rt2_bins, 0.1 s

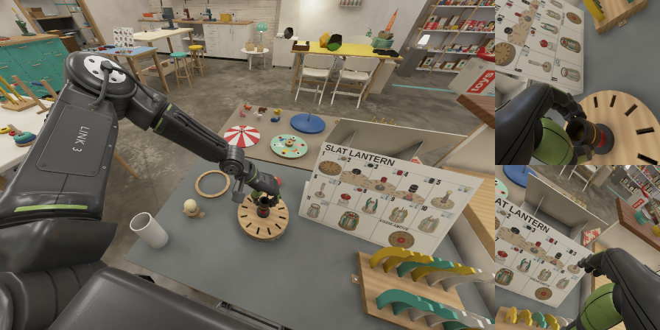R 350 -343 1196, 1 0 -100, 97 -25 1, 96, tips 15 -12 123, 21 106 124, 4 106 125, -13 107 122, -28 104 102. L 413 54 908, 1 1 -100, -30 95 1, 30, tips 17 -20 124, 24 -66 125, 6 -64 125, -10 -43 56, -22 -42 51. Base. Head 17 46. Camera 98 21 1416, 67 21 -72, 30 -96 0

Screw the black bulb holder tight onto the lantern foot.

0 128 129 128 128 128 128 0 128 128 128 128 128 128 128 128 128 128 128 128 128 128 128 128 128 128 128 129 111 216 128 128 128 128 128 128 128 128 128 128 128 128 128 128 128 128 128 128 128 128
